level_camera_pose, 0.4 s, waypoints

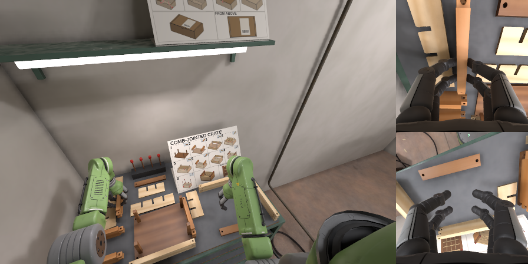R 151 698 379, 0 100 0, -100 0 -3, 39, tips 18 -28 147, 18 28 147, -18 28 147, -18 -28 147. L -393 751 420, 0 100 -1, 95 0 32, 12, tips 18 13 146, 18 -14 146, -18 -14 146, -18 14 146. Base. Head -18 37. Camera 821, 0 60 80, 100 0 0
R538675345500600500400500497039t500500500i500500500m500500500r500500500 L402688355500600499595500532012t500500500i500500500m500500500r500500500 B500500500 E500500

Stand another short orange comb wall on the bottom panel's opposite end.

R538675345500600500400500497040 L413672339500600499595500532000t500479489i500531483m500530484r500470484
